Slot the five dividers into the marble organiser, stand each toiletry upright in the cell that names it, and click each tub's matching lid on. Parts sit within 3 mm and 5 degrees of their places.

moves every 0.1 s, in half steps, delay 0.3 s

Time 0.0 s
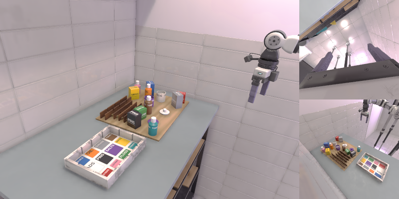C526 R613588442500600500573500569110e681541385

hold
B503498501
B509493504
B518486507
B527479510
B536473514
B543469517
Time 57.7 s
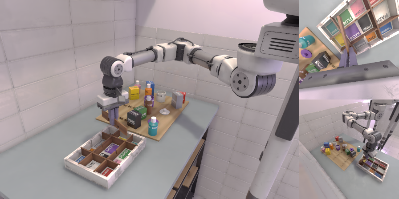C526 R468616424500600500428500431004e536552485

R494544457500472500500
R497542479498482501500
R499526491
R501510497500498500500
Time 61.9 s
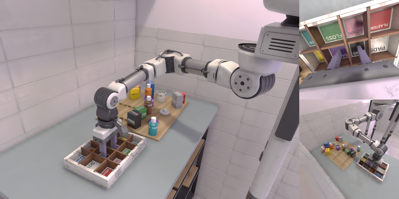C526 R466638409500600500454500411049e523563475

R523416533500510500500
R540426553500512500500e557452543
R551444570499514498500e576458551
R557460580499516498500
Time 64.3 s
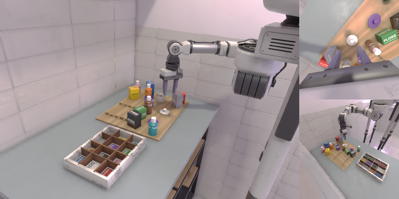C526 R532611497500600500413500451049e621550490

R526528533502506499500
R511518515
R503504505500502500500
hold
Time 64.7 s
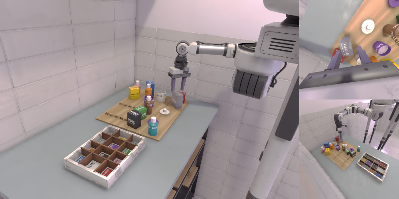C526 R544615513500600500408499460049e629552486

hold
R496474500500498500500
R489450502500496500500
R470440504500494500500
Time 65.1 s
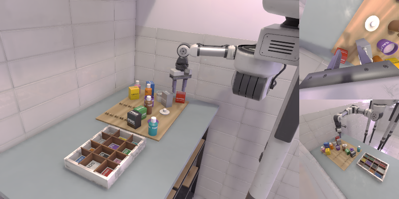C526 R545617515500600500408500461049e629554486

R447452505500492500500e453472522
R438494508500490500500
R442542508500490500500
R464576505
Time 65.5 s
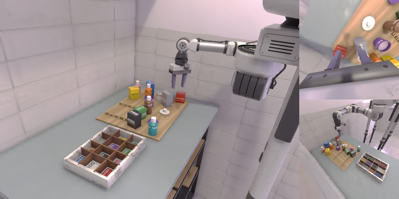C526 R542608516500600500409500459049e627550487

R485586502501496502500e486542508
R496572500501498502500e495532503
R500550500
R502526499
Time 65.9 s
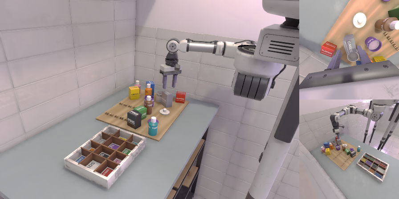C526 R532612517500600500411500454049e617553492

hold
hold
hold
R500500500500500500460
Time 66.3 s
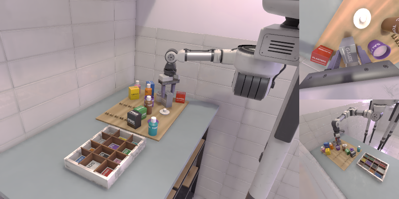C526 R531626517499600500412499453049e616559492

R500500500500500500460
R500500500500500500460
hold
R500500500500500500490
R500500500500500500490
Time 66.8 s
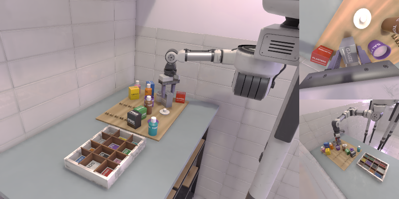C526 R531626517499600500412499453042e616559492

R500500500500500500490
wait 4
R499470498500502500500
R495438496500504500500
R488414486500510500500e494456501
R479406475500514500500e483444503
R467410459500516500500
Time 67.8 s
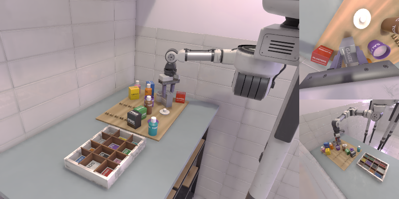C526 R531624517499600500412499453039e617558492

R456420444500516500500
R448436433499518498500e457460509
R442448427499522498500e448460509
R438460420500522500500e443468510
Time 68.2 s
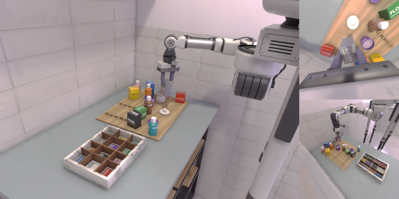C526 R526605512499600501408499462039e614548493

R436470417498522501500e438472508
R436478417498522501500e432474507
R433484416500522500500e427476505
R434490413500522500500e420478502
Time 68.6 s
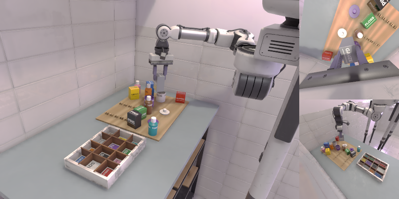C526 R514593497500600501403500476039e603540494

R435494415500522500500e418480498
R435496415498522501500e418482494
R432500414498522501500e413482490
R432504414500524500500e409486486
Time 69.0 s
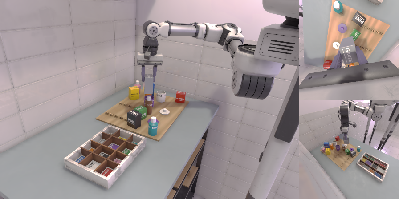C526 R500590479500600501400500493039e588534495

R435506415500524500500e407488479
R435510415500522500500e407494475
R435514415500522500500e410496471
R435520415501522502500e411498466
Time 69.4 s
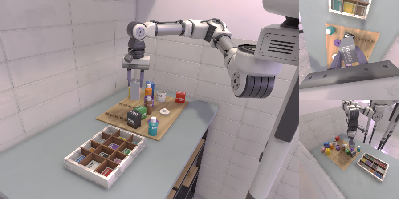C526 R486590460501600500400501510039e568530493

R436526417499522503500e414504462
R439536422498522501500e414512459
R442548427500520500500e419520459
R452568437500518500500e428532463
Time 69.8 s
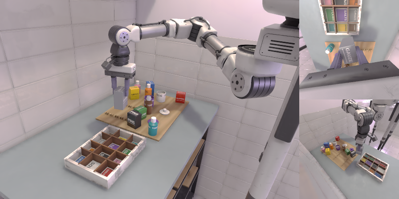C526 R472593442501600501404501526039e548529487

R463580452501516502500e445538472
R478572474499512503500e466536485
R490552490e486524496
R499528498500502500500e496514500
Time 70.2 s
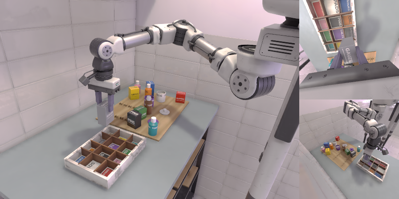C526 R460603427501600501409501541039e531533478

hold
R501500502500500500500
hold
R500502500
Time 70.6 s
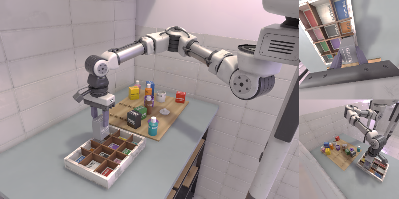C526 R456615423501600501411500546039e526539476

R500512500
R501524502498500501500
R501538502
R501546502
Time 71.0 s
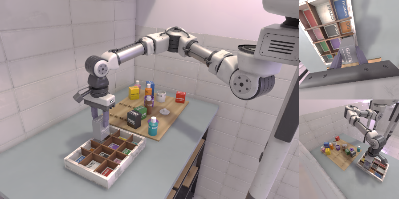C526 R456615423501600501411500546039e526539476

R500538500
R500522500e496504498
R500508500
R500502500
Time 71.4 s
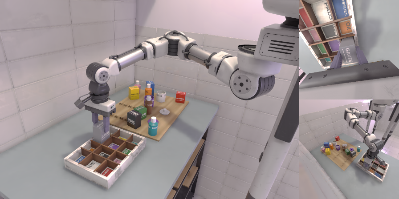C526 R457623423500600500411500546039e526544477

hold
hold
R500500500500500500511
hold
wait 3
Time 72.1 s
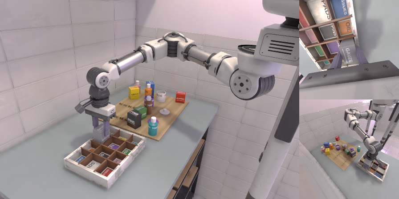C526 R457626423500600500411500546039e525545476

hold
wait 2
R500472500
R502444503
R513426518500504500500
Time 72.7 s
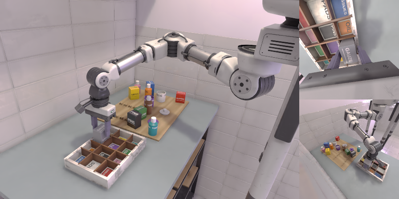C526 R457626423500600500411500546050e525545476

R525426536500506500500e542456522
R538442559500508500500e559458531
R549462573500510500500e573470539
R554480582500510500500e578484540
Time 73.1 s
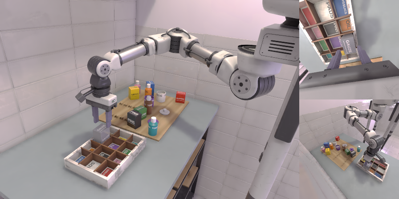C526 R458614426500600500412500548050e528540478

R553488585500510500500e581488537
R555494584499510498500e582494534
R555498584501510497500e580498530
R556504585502512499500e578498524
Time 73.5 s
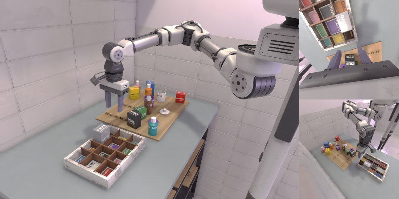C526 R469606442499600500416499554050e543533486

R555510584500512500500e579502521
R555518584500510500500e574506517
R551530581502510499500e568512514
R545550571502510499500e555522512
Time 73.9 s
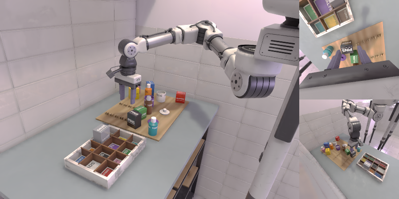C526 R481606460500600500420500560050e561532492

R536564555500508500500e541530511
R523562533500506500500
R510548513
R502526503
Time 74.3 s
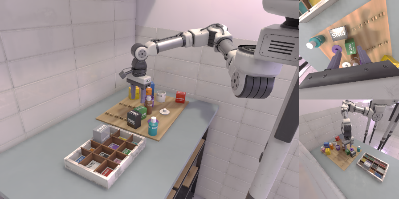C526 R490613474500600500424500565050e575535495

hold
hold
hold
R500518500
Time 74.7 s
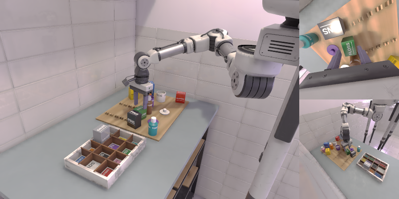C526 R494623478500600500426500567050e578541497

R500534500
R500536500
R500528500
R500516500
hold
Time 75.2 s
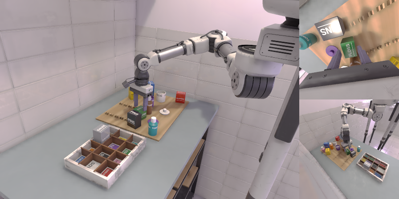C526 R494626478500600500426500567050e577543497

hold
hold
R500500500501500497460
R500500500501500497460e495490499
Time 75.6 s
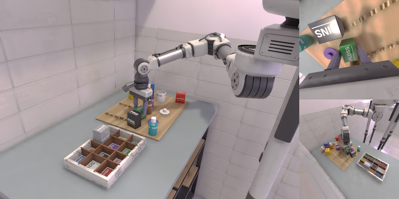C526 R494630478500600500426500567050e577545498

R500500500500500500460
hold
R500498500500500500460
R500500500500500500490
R500500500500500500490
